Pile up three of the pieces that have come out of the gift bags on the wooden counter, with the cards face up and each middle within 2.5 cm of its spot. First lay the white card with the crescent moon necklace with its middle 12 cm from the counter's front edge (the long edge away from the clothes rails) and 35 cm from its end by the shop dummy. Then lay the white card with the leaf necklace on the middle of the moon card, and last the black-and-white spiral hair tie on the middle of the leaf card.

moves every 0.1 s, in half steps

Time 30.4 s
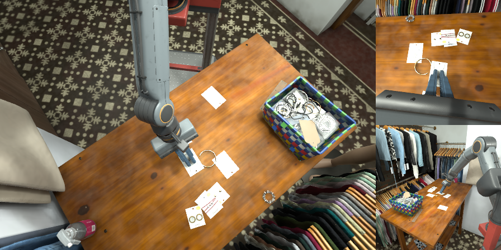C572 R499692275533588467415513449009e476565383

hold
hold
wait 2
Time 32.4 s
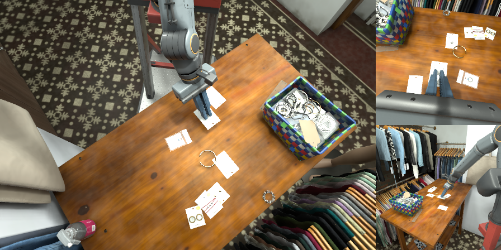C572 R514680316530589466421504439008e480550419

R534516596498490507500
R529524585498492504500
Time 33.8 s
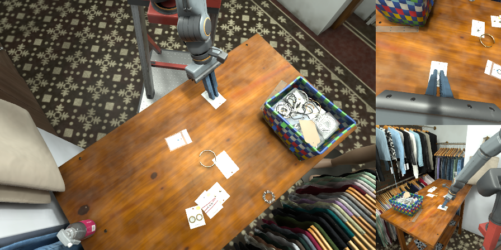C572 R521692337529590467425500434008e480549428

hold
hold
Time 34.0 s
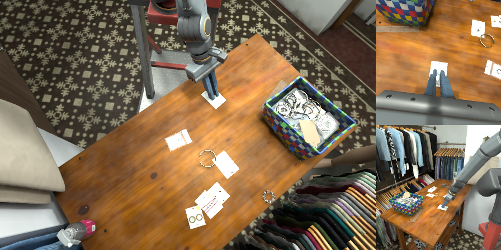C572 R521692337529590467425500434015e480549428

hold
hold
hold
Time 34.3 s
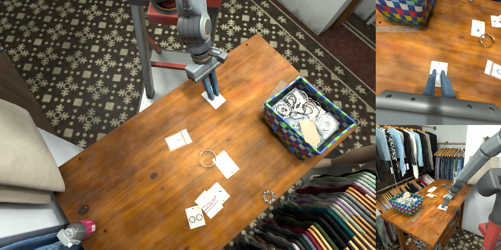C572 R521692337529590467425500434015e480549428

R505482487
R512466472500502500506
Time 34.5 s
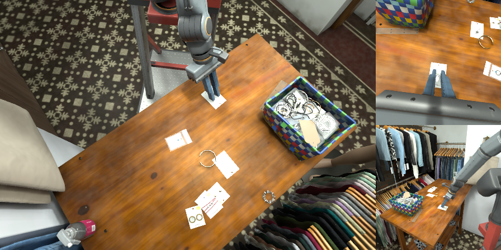C572 R522689336529590467425500434015e480548428

R523462449500504500500
R534468428499508499515
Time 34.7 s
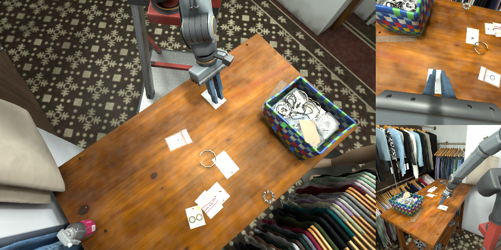C572 R525685329528590466423500436015e481549427

R542474413497510500500
R543480408497512500524
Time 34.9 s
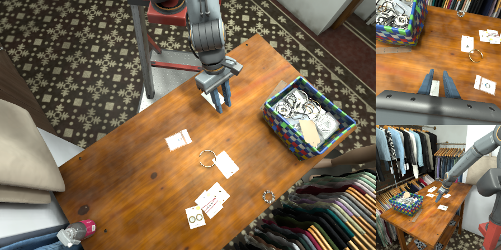C572 R529683319527590465421499439039e483550422

R544484403496512498500
R544486403496514498508
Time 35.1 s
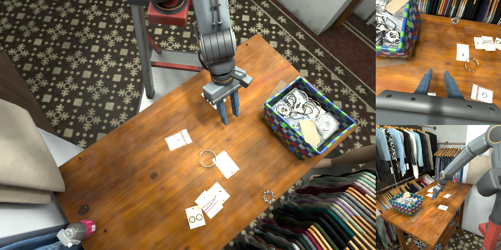C572 R534681309525589462418499443047e486551415

R544490403496516498500
R545494404496516498509
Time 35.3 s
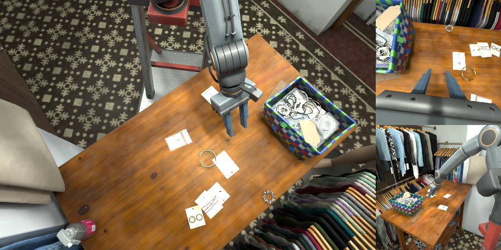C572 R539680298523589460414499448056e490554408

R545496404494514497500
R544498403494514497500
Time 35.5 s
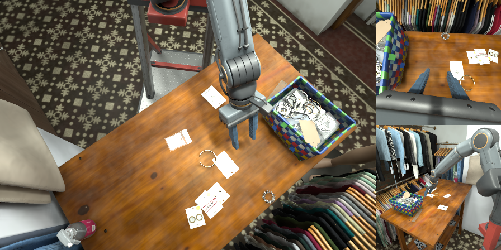C572 R544680288522588458412499453056e494557401

R544500403494514497500
R545502404494514497500
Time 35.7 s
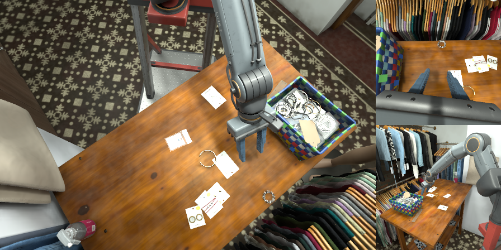C572 R549680277520587455409499458056e498562393

R544504403494514497500
R542508404496512498500
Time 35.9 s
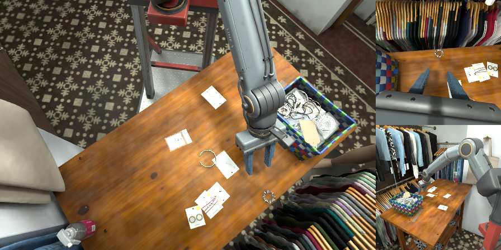C572 R554681266518587453407499462056e502567386

R542512410496510498500
R540514417497508497500
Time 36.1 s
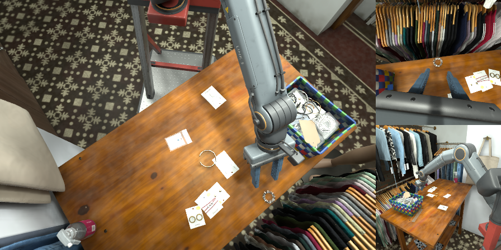C572 R559682257517586452406500466056e506573379

R533516429497506497500
R523520446
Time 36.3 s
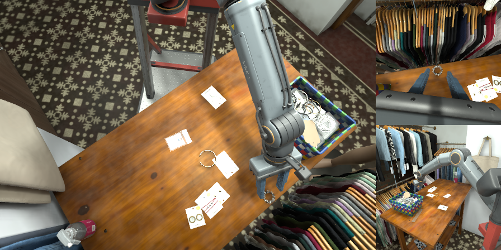C572 R562684249517586451405500468056e509580373

R517520465
R509520481
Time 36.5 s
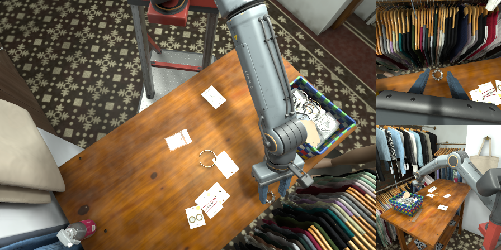C572 R564687246517586451405500468056e510584370

R503512492
R500504497
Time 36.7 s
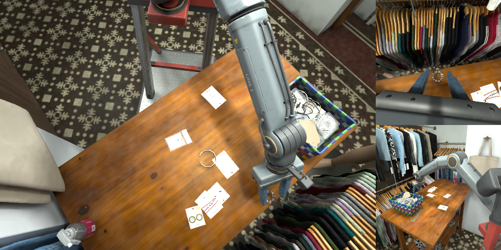C572 R564688246517585451405500467056e511585368

hold
hold
hold
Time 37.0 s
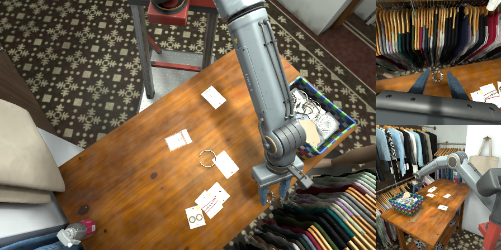C572 R564688246517585451405500467056e511585369

R502512496
R503524494
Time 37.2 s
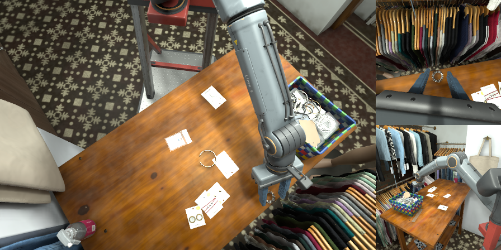C572 R564690245517585451405500467056e511586368

R502524496
R500516497
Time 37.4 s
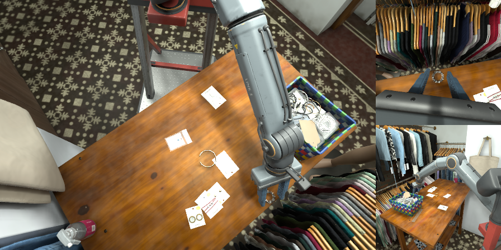C572 R564692245517585451405500467056e511587367

hold
R500504500
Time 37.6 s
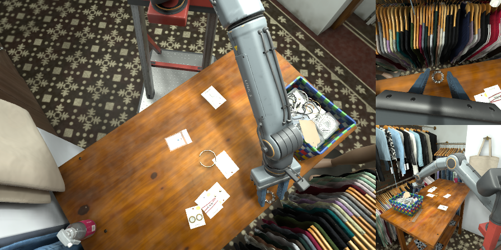C572 R564692245517585451405500467056e512588367

hold
R500502500500500500482
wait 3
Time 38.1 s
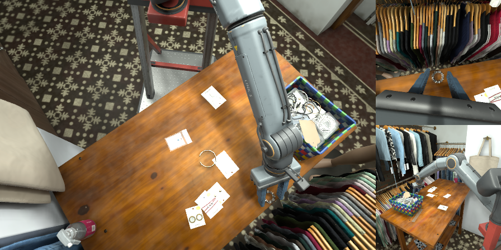C572 R564692245517585451405500467056e512588367

hold
hold
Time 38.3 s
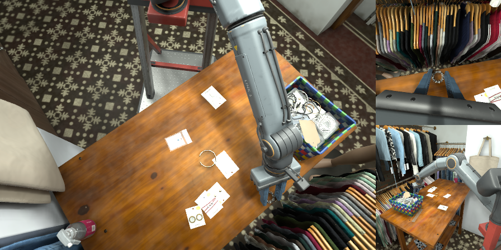C572 R564692245517585451405500467040e512588367

hold
hold
R495486507
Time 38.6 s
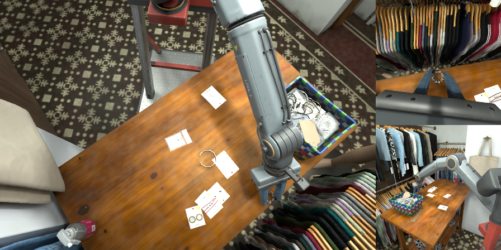C572 R564692245517585451405500467040e512588367

R492472518
R483462538500498500500
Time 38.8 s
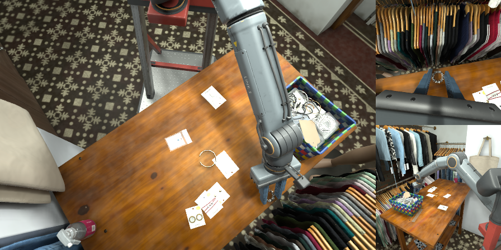C572 R563690246517585451405500467040e511585369

R474464557501496501500
R464466576503494503500
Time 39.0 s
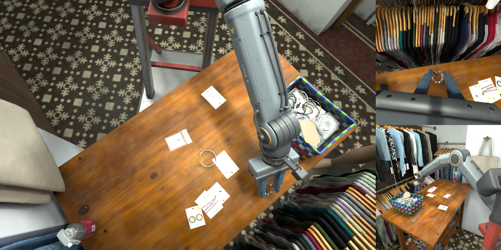C572 R560686252518585451406500466040e508579374

R461474588504494502500
R458480593504492502500
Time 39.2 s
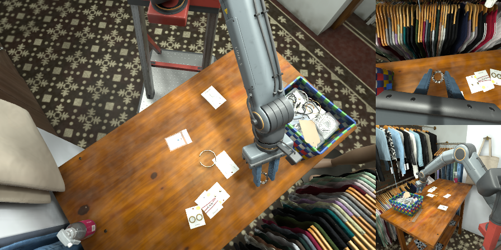C572 R556683262518586452407500464040e504572381

R457484594506490503500
R457490594507490505500
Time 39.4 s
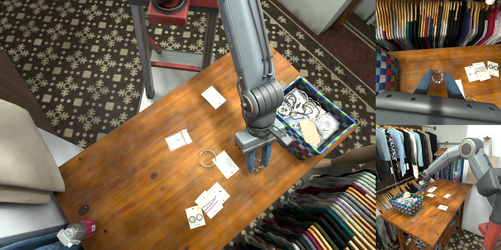C572 R551681272519587454408499460040e501565388

R457492594508490503500
R458496596507490502500
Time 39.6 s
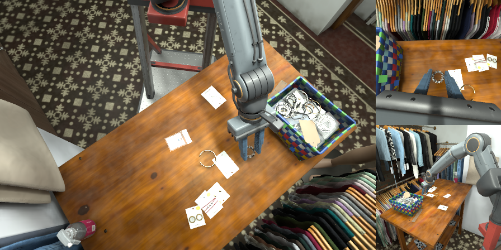C572 R547680283520588457410499457040e497561395

R456498597506490503500
R456500597507490505500
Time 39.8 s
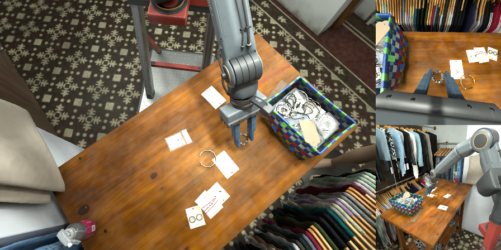C572 R542680293521589459411499453040e493556403

R455504596507490502500
R457508594507490502500
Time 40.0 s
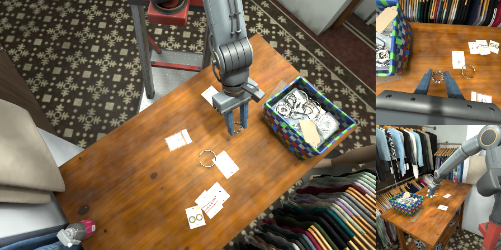C572 R537680304522590462413499450040e489553410

R457510594506490503500
R459512592506490503500
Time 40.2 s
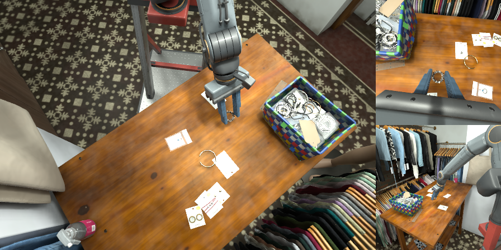C572 R532681314522591464415499447040e486551417

R461516588504492502500
R466522575504496502500
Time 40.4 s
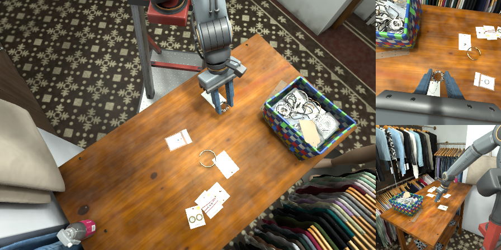C572 R528683324523591465417500444040e483549423

R471524562503498500500
R478526547
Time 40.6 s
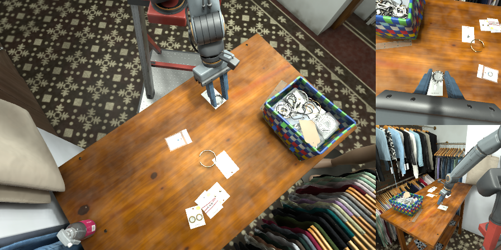C572 R524686331523591466417500444040e482549428

R483528535
R491526519
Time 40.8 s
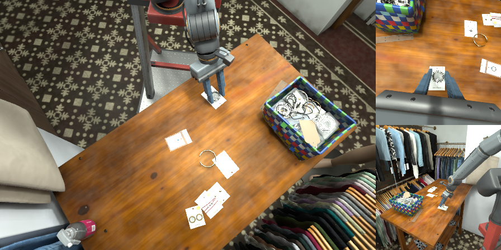C572 R523689335523591466417500444040e481548429

R495520510
hold
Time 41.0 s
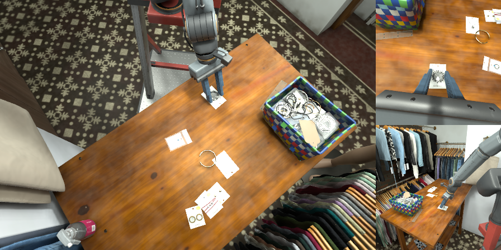C572 R522691336523591467417500444040e481549428

hold
R500500500
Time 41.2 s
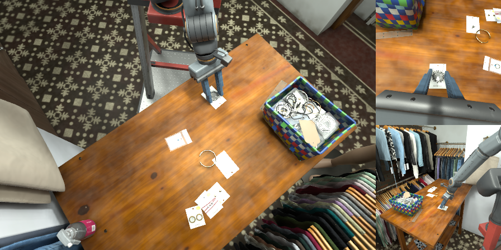C572 R522691336523591467417500444040e481549427

hold
R500500500501500501510
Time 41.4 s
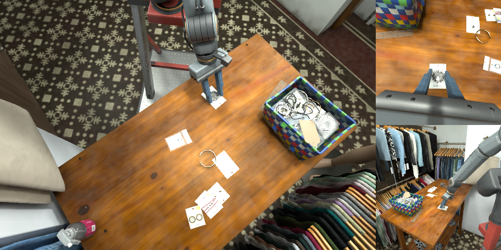C572 R522691336523592467417500444040e481549427

hold
R500498500
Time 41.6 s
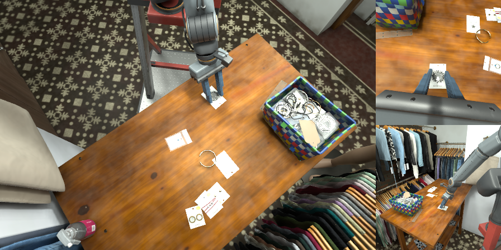C572 R522691336522592467417500444042e482549427

hold
hold
hold
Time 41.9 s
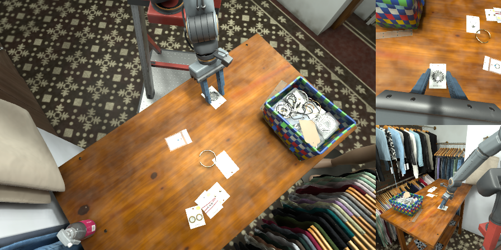C572 R522691336522592467417500444050e482549427

hold
hold
R500478500500500500503
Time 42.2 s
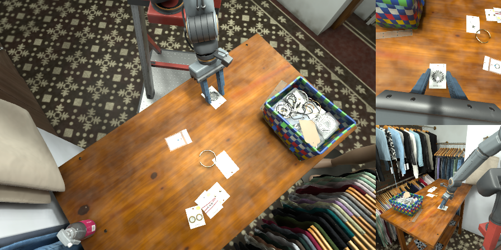C572 R522691336522592467417500444050e482549427

R499454501500500500521
R496432504
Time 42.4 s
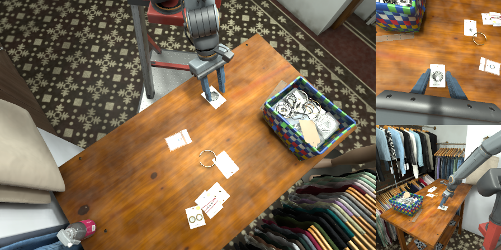C572 R522684336522592467418500443056e480548432

R493420507500500500537
R490418512
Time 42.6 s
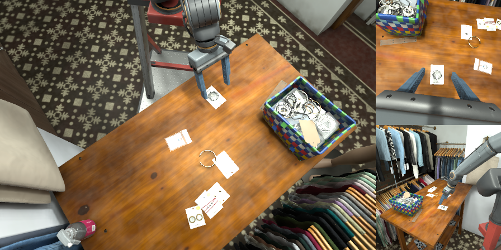C572 R521675337523592467418500443087e477548439

R490426512500500500503
R490442512
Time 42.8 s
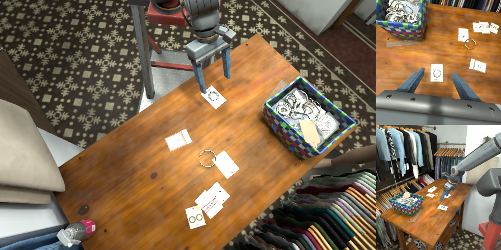C572 R520667339523592467418500443090e475548447

R490458509
R494480505
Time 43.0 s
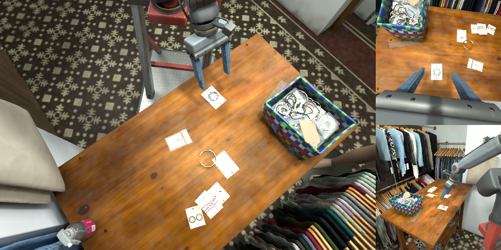C572 R519663340523592467418500443090e473548451

hold
hold
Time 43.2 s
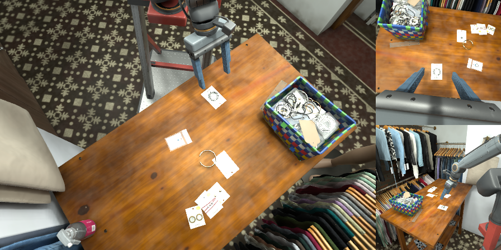C572 R519663340523592467418500443090e473548451

R500500500
hold
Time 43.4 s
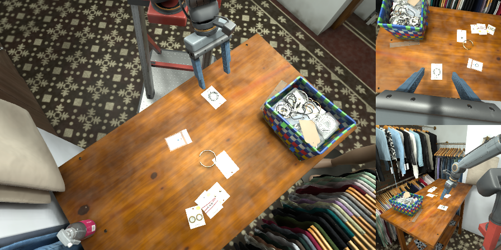C572 R519663340523592467418500443090e473548451

hold
hold
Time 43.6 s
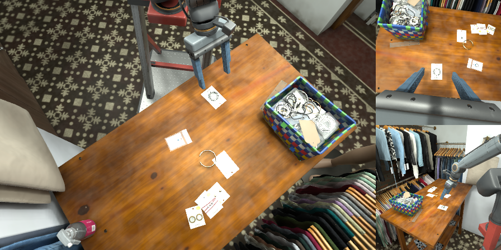C572 R519663340523592467418500443090e473548451

hold
hold
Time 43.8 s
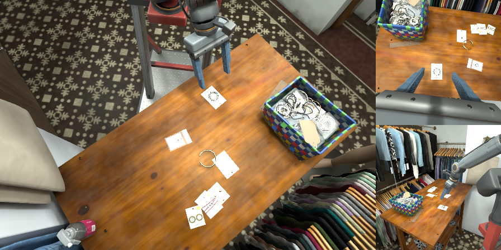C572 R519663340523592467418500443090e473548451

done
